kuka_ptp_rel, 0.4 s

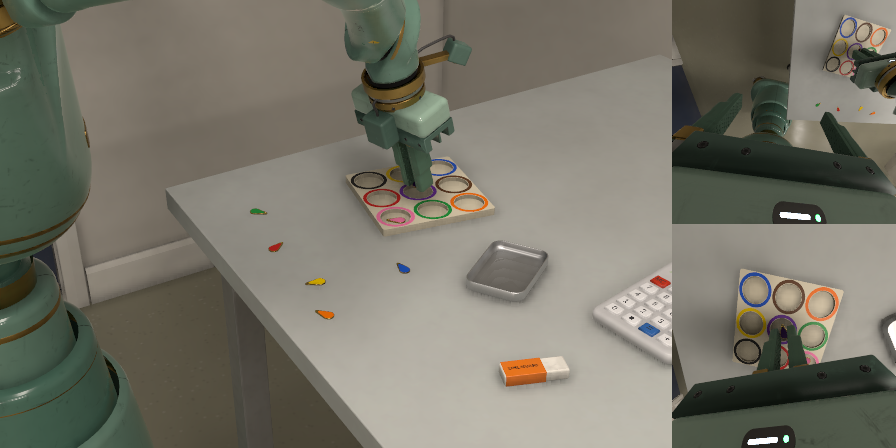R joints -67 144 47 105 93 -50 61, 513 -192 33, 24 11 -96, 41 -91 0, 11. L joints 123 12 -99 99 -97 101 -128, 412 -2 256, 0 0 -100, 0 -100 0, 110. Torso joints 322. Camera 91 -1241 654, 25 82 -52, 95 -31 -3

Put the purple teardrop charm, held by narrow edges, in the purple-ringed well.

R: PTP_REL {A1 0.61, A2 0.38, A3 -0.90, A4 0.20, A5 -0.04, A6 0.84, A7 -0.13}
R: GRIP(8.5)
L: PTP_REL {A1 0.20, A2 0.02, A3 0.09, A4 -0.03, A5 0.08, A6 0.15, A7 -0.10}
SET_torso({t1 -1.4})
